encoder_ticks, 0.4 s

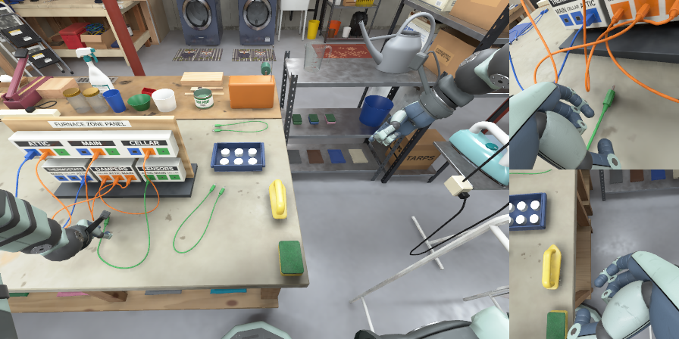R joints 167 43 4 92 34 -60 13, 462 -333 350, -19 80 -57, 59 -37 -72, 20, tips 14 17 91, 14 62 92, 5 37 62, -8 34 55. L joints 121 23 -18 109 -5 30 33, 493 413 43, 26 -25 -93, -60 -80 4, 19, tips 14 -17 90, 14 -62 92, 6 -36 63, -8 -34 55. Torso joints 825. Base. Head -8 49. Camera 132 -12 676, 65 -10 -75, -15 -99 0
3945,2538,2091,3092,2438,1362,2201,20,14,17,91,14,62,92,5,37,62,-8,34,55,3426,2309,1844,3285,1990,2389,2422,19,14,-17,90,14,-62,92,6,-36,63,-8,-34,55,825,0,0,2048,1952,2602

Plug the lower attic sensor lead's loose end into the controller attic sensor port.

3946,2538,2091,3092,2438,1362,2201,20,14,17,90,13,62,92,5,37,62,-9,34,56,3397,2257,1974,3255,2248,2381,2737,19,14,-17,90,14,-62,92,6,-37,62,-8,-34,55,825,0,0,2048,1952,2602
